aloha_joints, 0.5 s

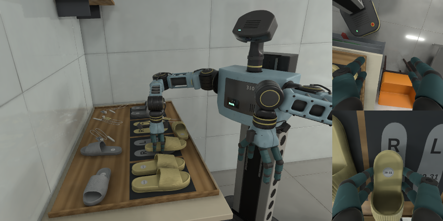R joints 74 68 -83 121 -99 87 -9, 405 -257 50, 0 0 -100, -47 -88 0, 52, tips 19 -33 131, 19 36 131, -19 37 131, -19 -37 131. L joints 97 66 -79 120 -79 103 126, 399 245 200, 0 0 -100, 34 94 0, 96, tips 19 56 131, 19 -56 131, -19 -57 131, -19 56 131. Torso joints 636. Base. Camera 942 510 599, -57 -73 -37, -78 62 -3
[1.688, 1.144, -1.379, 2.093, -1.378, 1.801, 2.195, 0.86, 0.019, 0.056, 0.131, 0.019, -0.056, 0.131, -0.019, -0.057, 0.131, -0.019, 0.056, 0.131, 1.296, 1.184, -1.444, 2.105, -1.733, 1.513, -0.158, 0.47, 0.019, -0.033, 0.131, 0.019, 0.036, 0.131, -0.019, 0.037, 0.131, -0.019, -0.037, 0.131, 0.636, 0.000, 0.000, 0.000]

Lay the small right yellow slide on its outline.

[1.688, 1.144, -1.379, 2.093, -1.378, 1.801, 2.195, 0.86, 0.019, 0.057, 0.131, 0.019, -0.056, 0.131, -0.019, -0.057, 0.131, -0.019, 0.056, 0.131, 1.369, 1.563, -1.323, 2.163, -1.554, 1.607, -0.469, 0.33, 0.019, -0.020, 0.128, 0.019, 0.015, 0.127, -0.019, 0.015, 0.127, -0.019, -0.016, 0.127, 0.636, 0.000, 0.000, 0.000]
